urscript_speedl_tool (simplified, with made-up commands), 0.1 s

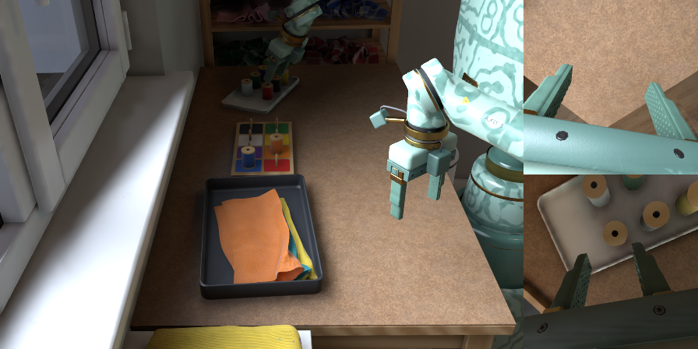R 17 629 1464, -35 90 26, 62 1 79, 45. L 248 588 811, 1 100 0, 82 0 57, 80. Base. Camera 715, -1 54 84, 100 3 0

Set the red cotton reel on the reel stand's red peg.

right: speedl(in_tool([0.013, 0.021, 0.087, 0.00, 0.00, 0.00]), a=5)
right: rq_move(150)
left: speedl(in_tool([0.000, 0.000, 0.000, 0.00, 0.00, 0.00]), a=5)
left: rq_move(70)
set_base([0.000, 0.000, 0.00])
